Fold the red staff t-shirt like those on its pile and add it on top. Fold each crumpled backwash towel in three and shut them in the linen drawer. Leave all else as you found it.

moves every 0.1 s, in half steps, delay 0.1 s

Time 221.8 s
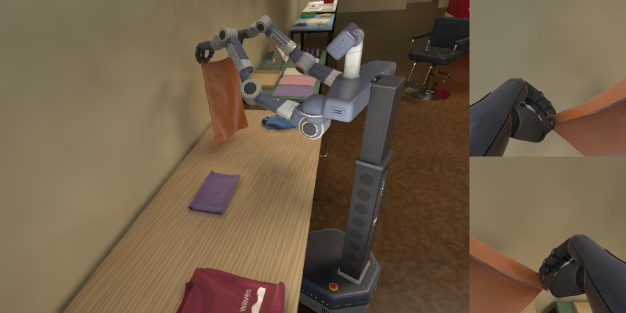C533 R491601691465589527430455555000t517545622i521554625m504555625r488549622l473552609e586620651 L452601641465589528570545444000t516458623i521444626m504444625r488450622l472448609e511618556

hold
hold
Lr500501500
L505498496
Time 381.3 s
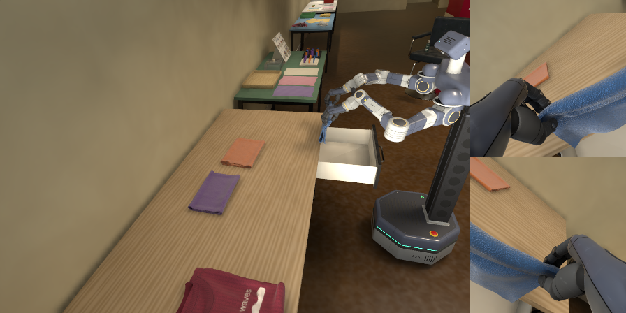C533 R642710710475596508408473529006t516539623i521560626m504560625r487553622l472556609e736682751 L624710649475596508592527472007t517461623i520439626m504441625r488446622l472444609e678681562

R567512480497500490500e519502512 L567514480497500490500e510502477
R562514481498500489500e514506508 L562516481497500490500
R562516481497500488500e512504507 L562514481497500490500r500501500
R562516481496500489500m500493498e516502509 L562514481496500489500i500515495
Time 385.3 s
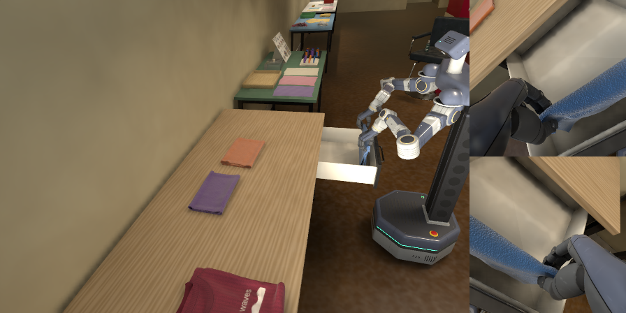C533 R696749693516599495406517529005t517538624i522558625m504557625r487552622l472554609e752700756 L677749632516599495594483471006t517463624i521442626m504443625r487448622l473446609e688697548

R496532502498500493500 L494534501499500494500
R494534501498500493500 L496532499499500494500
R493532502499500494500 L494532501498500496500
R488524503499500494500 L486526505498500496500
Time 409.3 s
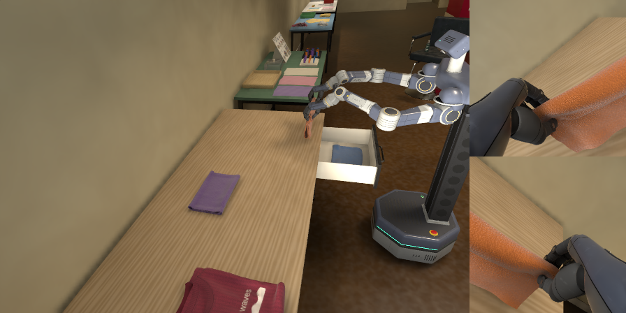C533 R615705720472596508408471528008t518538623i522561626m504560626r488554622l473556609e724676742 L597705660472596508592529472007t517462623i522439626m505439625r488444622l472444609e674676580

hold
hold
hold
hold
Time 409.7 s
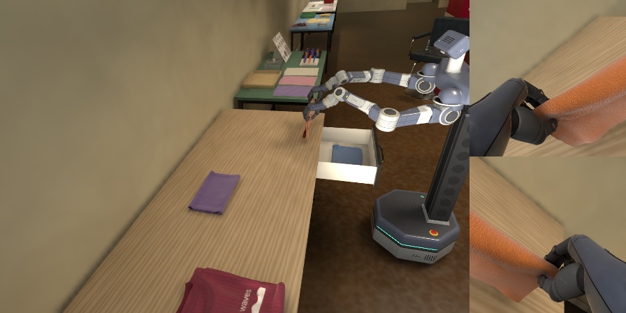C533 R614705720473596509408471528008t518538623i522561626m504560626r488554622l473556609e724676742 L596705659473596509592529472007t517462623i522439626m505439625r488444622l472444609e674676579

hold
hold
R534502488500500497500 L534502488500500497500
R564504478498500496500 L564504478498500496500
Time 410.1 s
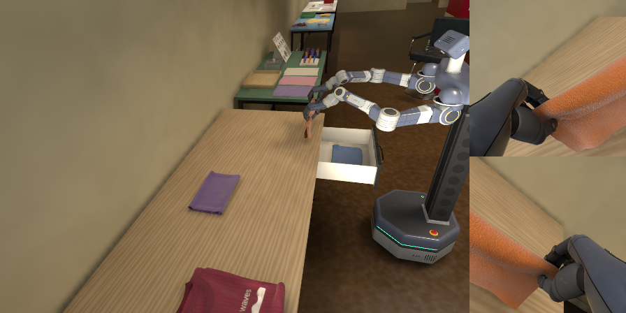C533 R615705720472596509408471528008t518538623i522561626m504560626r488554622l473556609e724676742 L596705659472596509592529472007t517462623i522439626m505439625r488444622l472444609e674676579

R576504474498500496500e530502530 L574504470498500496500m500507497e511504451
R575506473499500494500e530496527 L573504472499500494500e511498458
R572508474499500494500 L572506474498500493500e511498461
R571508475498500493500 L570508473498500493500e512500464
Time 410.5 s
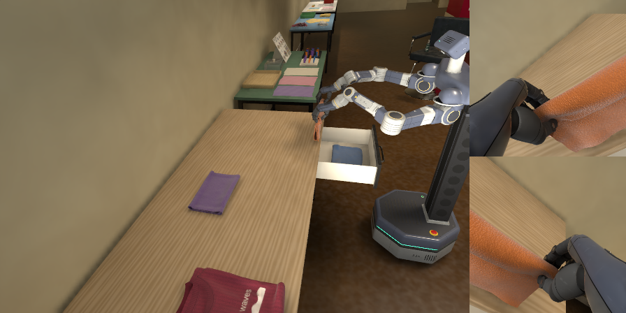C533 R629707715475597508408474528008t518538623i522561626m504560626r488554622l473556609e731676748 L611707654476597508592526472007t517462623i522439626m505439625r488445622l472444609e677676569

R573508475498500493500 L570508473498500493500e512500467
R573506475498500493500 L572506474e513500470
R570510477498500493500 L570508477498500493500e511504476
R563512479499500492500 L564512478497500490500e509506482
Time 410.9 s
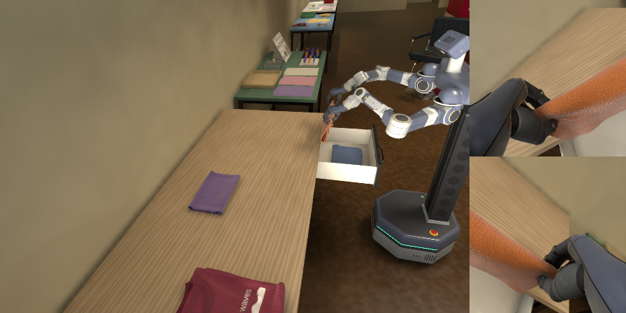C533 R645709709479598506407479529008t518538623i522561625m504560626r488554622l473556609e737676753 L626709648479598507593522471007t517462623i522439626m505439625r488445622l472444609e680676561

R562514481497500490500 L560516480497500490500e510502480
R562516481497500490500 L560516483496500492500e508502483
R560514483497500490500m500493497 L562514481496500492500e508504483
R560514483499500492500t500519493 L562512481497500490500e509504482
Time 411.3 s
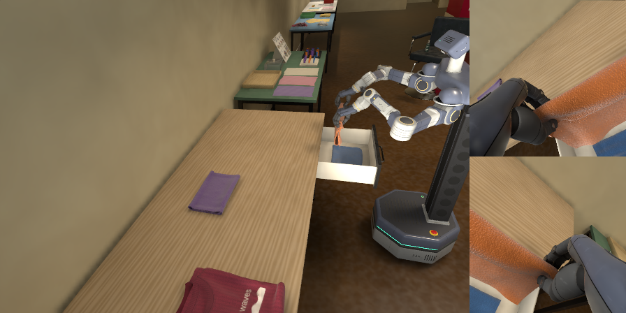C533 R659712704485599504406485529008t518538623i522561625m504559626r488554622l473556609e741677756 L640712644485599504594516471007t516462623i522440626m505440625r488445622l472444609e682677556

R562514481499500492500 L562514481497500490500e508502483
R562514481497500490500r500499500l500499500 L562514481497500490500e507500488
R560514483497500490500i498486495 L560514483496500492500e506500485
R560516483497500490500 L558516483498500493500
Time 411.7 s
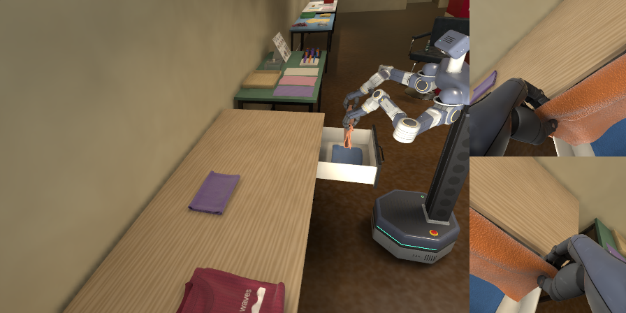C533 R672715700491600503405491529007t518538623i522561625m504559625r488554622l473556609e744677757 L653715640492600503595509471007t516462623i522440625m505440625r488445622l472444609e684677552

R552524484497500490500 L552524484497500490500
R542532487497500490500 L544532485497500488500
R538536489497500490500 L540536487496500489500
R540538487497500490500 L538538489496500489500
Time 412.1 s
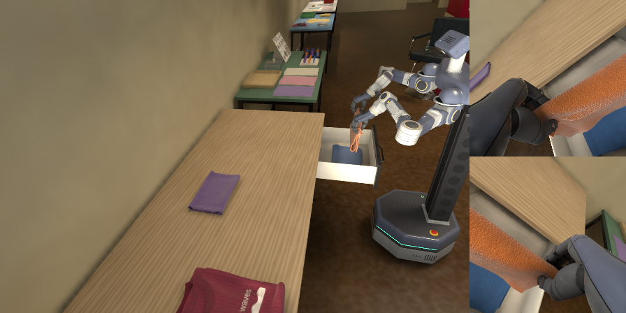C533 R683721697498600501404498530007t517537624i521561625m503559625r488553622l473555609e746680758 L665721636498600501596502471007t516463623i522440625m505440625r488445622l472444609e686680550

R541536488496500489500 L540538487496500489500e504514491
R538536489497500488500t501520492 L537536487497500490500e506514492
R525540493497500490500 L526538492497500490500e504520498
R512544497499500492500 L512542497497500490500e502518501
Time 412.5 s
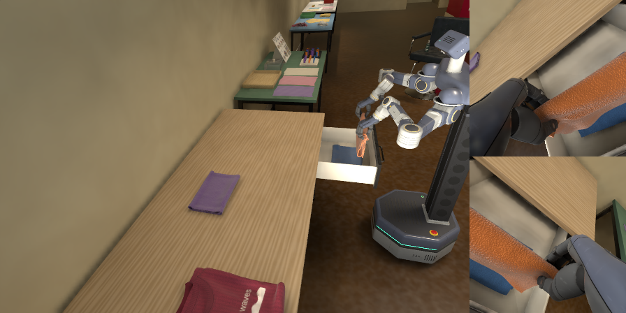C533 R692729694506600498405506530007t517537624i521560625m503558625r488553622l473555609e748685759 L673729634506600498595494471007t516463624i522440625m505440625r488445622l472444609e687683548

R506544499499500492500 L506546499498500493500
R506544499498500493500 L506544499498500493500
R506544499498500493500m501494498e504518498 L507544498498500493500
R507540498498500493500e503512500 L507540498498500493500m500506498
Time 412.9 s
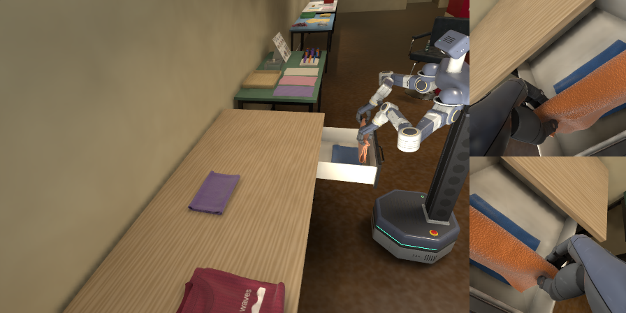C533 R694739694512599496405513529007t517537624i521560625m503558625r488553622l473555609e749690758 L675739633512599496595488471007t516463624i522441625m505441624r488445622l472444609e687688549

R506522499i500486496 L504524498
R503506500r500499500
Rl500499500 Lr500501500
Rt500522491i499486495m500493497
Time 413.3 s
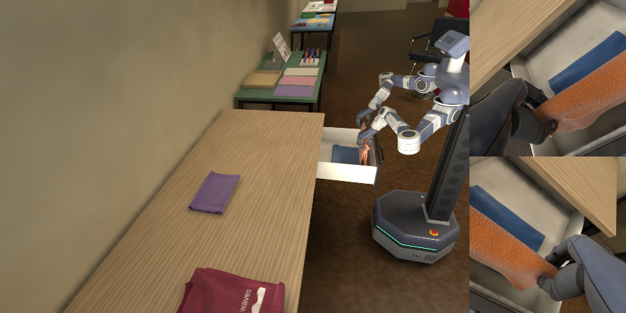C533 R695745693515599495406516529007t518536624i521559626m504558625r488553622l473555609e749692758 L676745633515599495595484471007t516463624i522441625m504441624r488445622l472444609e688691549

Rr500499500
Rl500499500
hold
R500500500 L500500500
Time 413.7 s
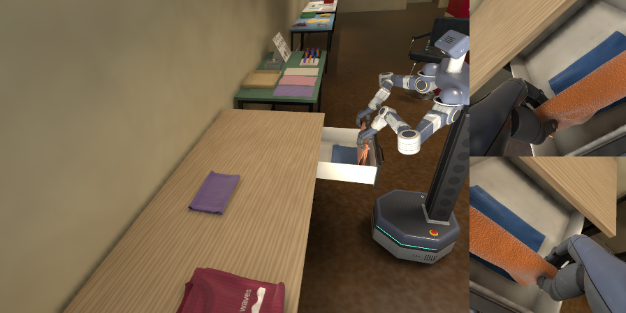C533 R695745693515599495406516529007t518536624i522559626m503557625r488552622l472554609e749692758 L676745633515599495595485471007t516463624i522441625m504441624r488446622l472444609e688691549

hold
hold
hold
hold
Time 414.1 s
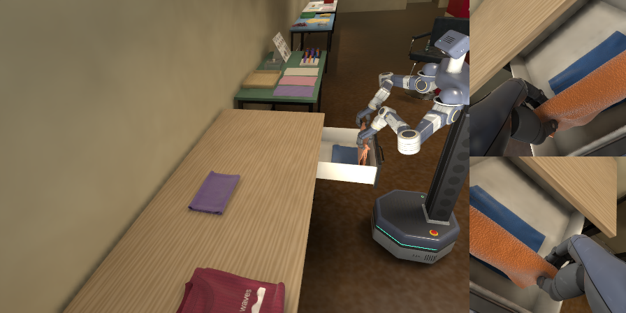C533 R694745693515599495406516529007t518536624i522559626m503557625r488552622l472553609e749692758 L676745633515599495595485471007t516463624i522441625m504441624r488446622l472444609e688691549

hold
hold
hold
hold
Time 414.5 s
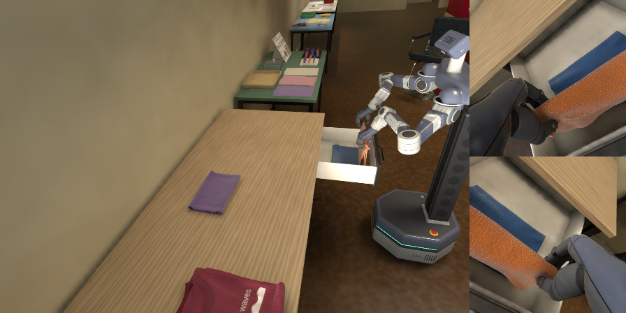C533 R694745693515599495406516529007t518536624i522559626m503557625r488552622l472553609e749692758 L676745633515599495595485471007t516463624i522441625m504441624r488446622l472444609e688691549

hold
hold
hold
hold
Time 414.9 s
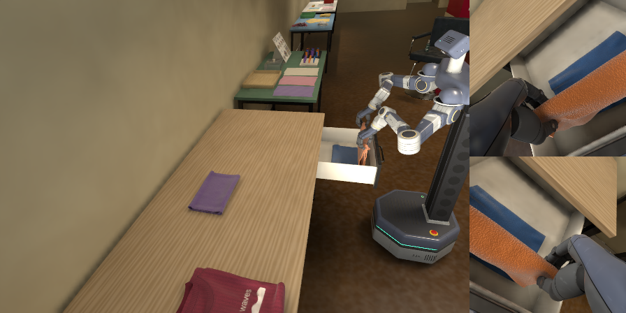C533 R694745693515599495406516529007t518536624i522559626m503557625r488552622l472553609e749692758 L676745633515599495595485471007t516463624i522441625m504441624r488446622l472444609e688691549

hold
hold
hold
hold
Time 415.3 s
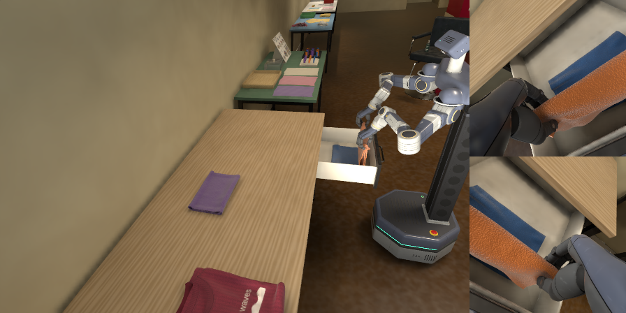C533 R694745693515599495406516529007t518536624i522559626m503557625r488552622l472553609e749692758 L676745633515599495595485471007t516463624i522441625m504441624r488446622l472444609e688691549

hold
hold
hold
hold
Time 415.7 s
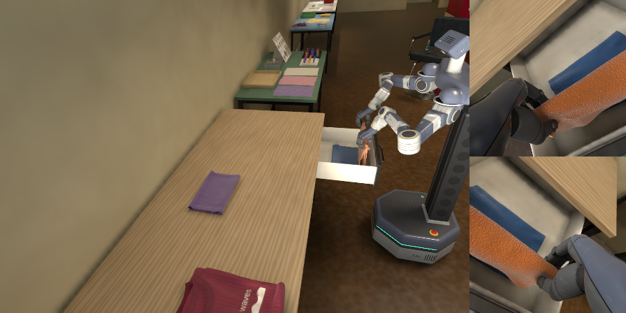C533 R694745693515599495406516529007t518536624i522559626m503557625r488552622l472553609e749692758 L676745633515599495595485471007t516463624i522441625m504441624r488446622l472444609e688691549

hold
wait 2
L501500498
R500510500500500497500 L500510500500500497500
R497524500499500494500 L497524500499500494500
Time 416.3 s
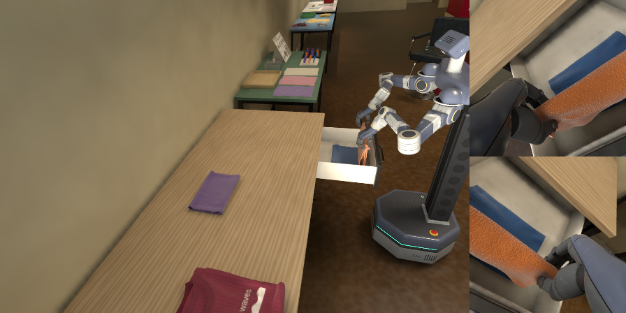C533 R694745693515599495406516529007t518536624i522559626m503557625r488552622l472553609e749692758 L676745633515599495595485471007t516463624i522441625m504441624r488446622l472444609e688691549

R496530502499500494500 L494530501498500493500
R496530502498500496500 L494530501498500493500
R496528502496500495500 L496528502499500494500e499508504
R495526504498500493500 L496526502499500494500l500501500
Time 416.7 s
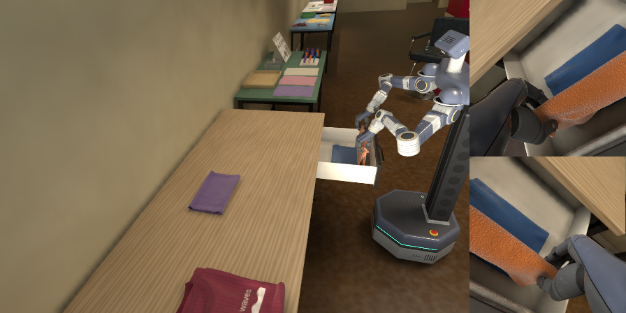C533 R693751694519598494406520529007t518536624i522559626m503557625r488552622l472553609e749695757 L675751633519598494594480472007t516463624i522441625m504441624r488446622l472444609e688694549

R486522505499500494500t500523491 L488522503499500494500
R478518506499500494500 L480518507499500494500
R475514507499500494500 L475514507496500495500
R475514507498500496500i499486495e488496496 L475514507496500495500
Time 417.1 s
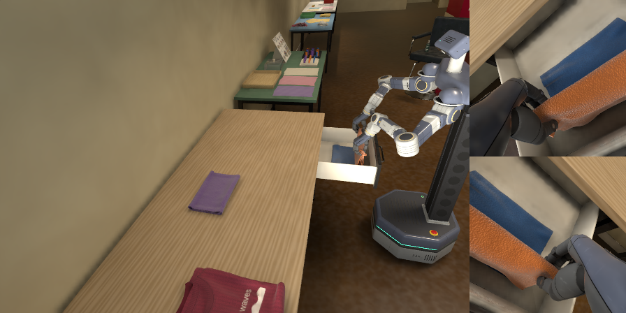C533 R690756695524597493407525529007t518536624i522559626m503557625r488552622l472553609e748697756 L672757634524597493593475472007t516463624i522441625m504441624r488446622l472445609e688696551

R477514508496500495500e488498493 L477512508499500494500
R477514508499500494500 L477514508499500494500
R475516507499500494500 L474516508498500496500
R474520508498500496500 L474520508500500497500
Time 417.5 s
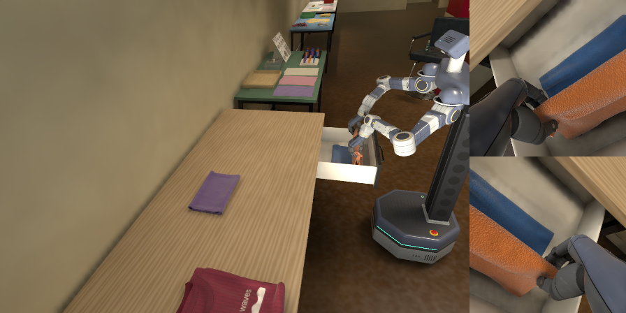C533 R685760696528596492409529528007t518536624i522558626m503557625r488552622l472553609e745697755 L666760636528596491591471472007t516463624i522441625m504441624r488446622l472445609e686696554

R474522508498500496500 L474522508501500496500
R474522508 L474522508499500494500e490502520
R474520508500500497500 L474520508498500496500t501478491
R476520509498498496500 L475520507
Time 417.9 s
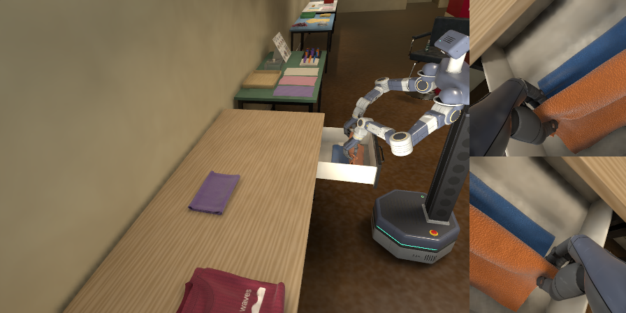C533 R679765698531595490410532528007t518536624i522558626m503557625r488552622l472553609e742699752 L660765638532594491590467472007t516464624i522441625m504441624r488446622l472445609e684698558

R477520508 L476520505500500497500
R480520507500500500500 L478520506
R481520506e487502490 L481520506
R481520506 L481520506
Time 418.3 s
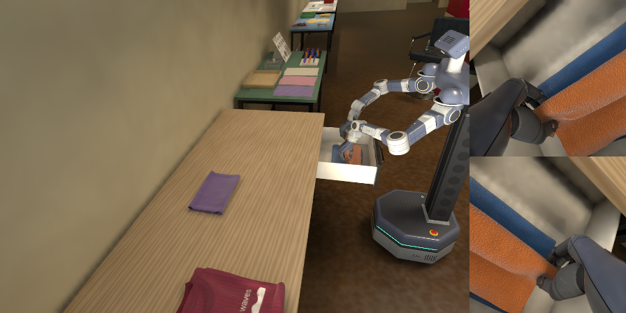C533 R673770700533594490410535527007t518536624i522558626m503556625r488552622l472553609e739701750 L654769639534594490590465473007t516464624i522441625m504442624r488446622l472445609e683700562

R480518507 L481520506
R482518507 L481518506500500503500
R485518504500500503500 L485518504
R488518503502500504500 L488518503502500504500
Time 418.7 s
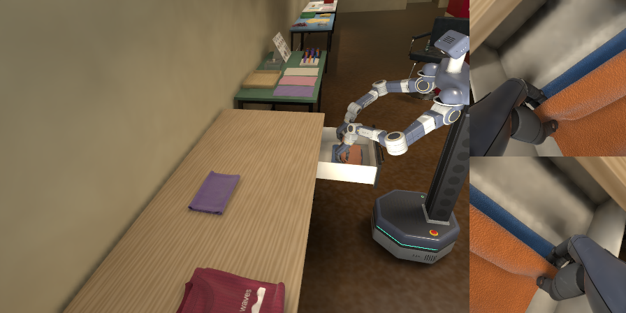C533 R669774701533594490410535527007t518536624i522558626m503556625r488552622l472553609e737702748 L650774641533594490590466472007t516464624i522441625m504441624r488446622l472445609e683702565

R489516504502500504500 L488516503502500504500
R489514504501500506500 L489514502501500506500
R493510502 L494508501
Lm500506498
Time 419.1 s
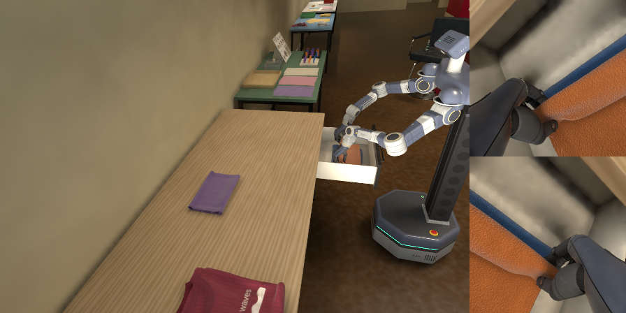C533 R665778702530595491409532528007t518536624i522558626m503557625r488552622l472553609e737704746 L647778642530595490591468472007t516464624i522441625m504441624r488446622l472445609e683704566

R503498500
hold
hold
hold
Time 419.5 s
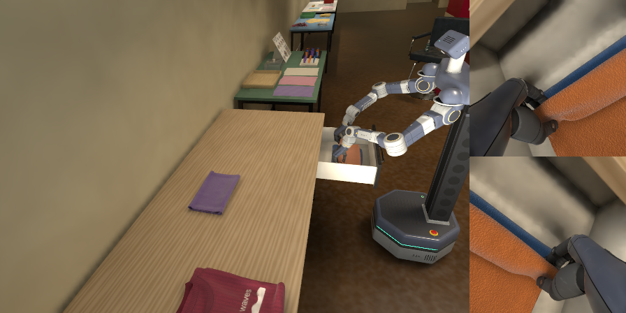C533 R665779702530595491409531528007t518536624i522558626m503557625r488552622l472553609e737705746 L646778642530595491591469472007t516464624i522441625m504442625r488446622l472445609e683704566

R499498502500500503500t500522491i498487495m501495498 L499498502500500503500t501479492m500505498l500499500
R496498502502500504500t499508497i499499499m501505501r499511502l499508502 L496498502502500504500t500493498i499500500m500495501r499490501l499490502e496492502
R494498501502500504500t498484501i499519501m500520502r499528502l497525503 L496498502502500504500t499517502i499481502m500483502r499476501l497477503e497494500
R493498502501500506500t498469500i500529500m500531500r500532501l499533500 L494498501501500506500t499532501i499473501m500471501r500471500l500469500
R495498504502500507500t498466499i500529499m500528499r501529498l502525498 L494498501501500506500t499535500i499470499m500474500r501473498l501478498
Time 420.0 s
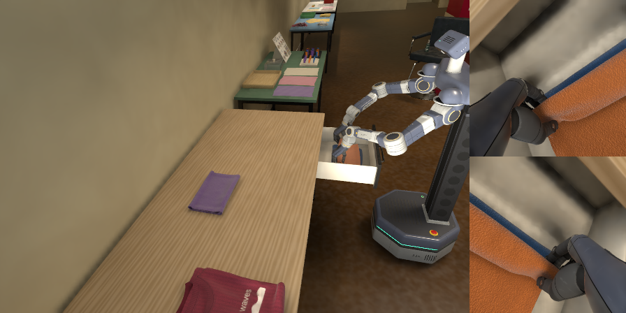C533 R664778703528596492408529528014t517534624i521563626m504563626r487562623l471562611e737705746 L645778642527596491592471472014t516465624i521437626m504436626r487436623l470434612e682703566

R496498502t499477499l502515497 L496498502502500507500t500522498i500482498m500483498l502486497
R496498499501500506500t499491499i500506499l502507498 L496498502t500508499i500493499m500493499r500492499l502492497
R494498501501500506500t500499500l501505499 L496498502502500504500l501495498
R496498502501500506500l501503499 L493498502502500507500
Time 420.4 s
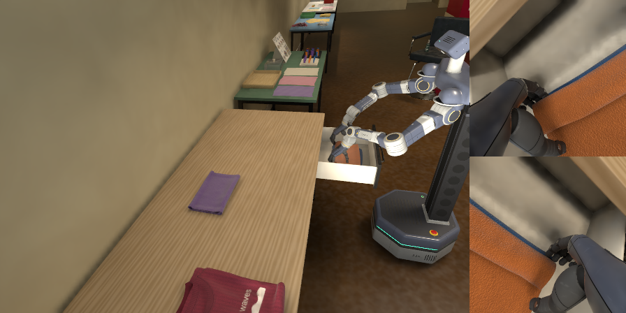C533 R662778703523597493407525528074t515502624i521591625m504591625r488591622l472590609e737705747 L644778643523597493593475472073t515498624i521409625m504410625r488410621l472410609e683704566

R494498501502500507500e497494500 L494500501
R494498501 L496498502501500506500
R494498501502500504500 L496498502501500506500
R496498502501500506500 L496498502502500504500
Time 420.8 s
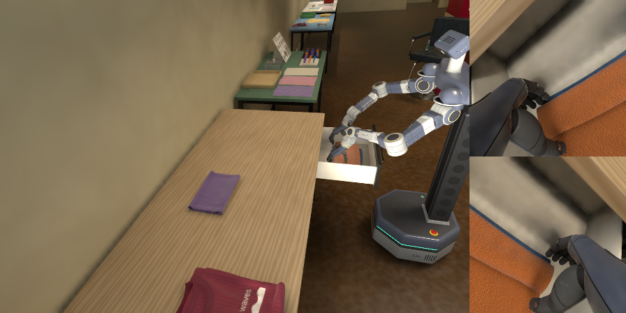C533 R661778704520598494406521529073t515503624i521591625m504591625r488591622l473593608e737704747 L642778643519598494594480471074t515498625i521409625m504409625r487409622l473411609e683704566

R496498502502500507500 L494498501504500505500
R496498502502500507500 L494498501502500507500
R494498501501500506500 L494498501501500506500
R493500502501500506500 L494498501501500506500
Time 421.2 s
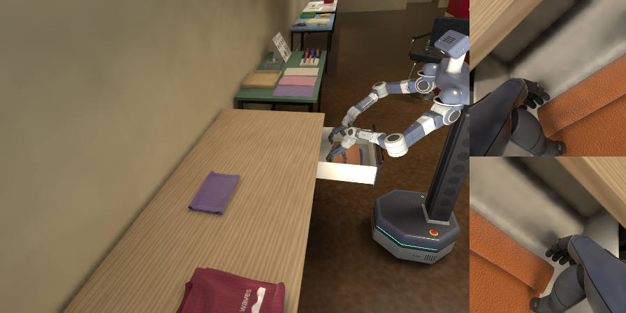C533 R659778704515599495406516529073t515503624i521591625m504591625r488591622l473593608e737705747 L640778644516599495594484471074t515498625i521409625m504409625r487409622l473411609e683705565

R495498504502500504500 L495498504501500506500
R496498502502500504500 L496498502501500506500
R494498501501500506500 L494498501504500505500
R494498501502500507500 L494498501504500505500
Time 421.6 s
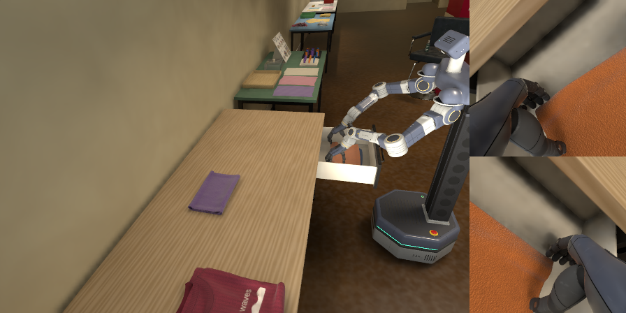C533 R657778705512599496405513529073t515503624i521591625m504591625r488591622l473593608e738705747 L639778644512599496595488471074t515498625i521409625m504409625r487409622l473411609e684705565

R496498502 L496498502501500506500
R499498502500500503500
R500498500
hold
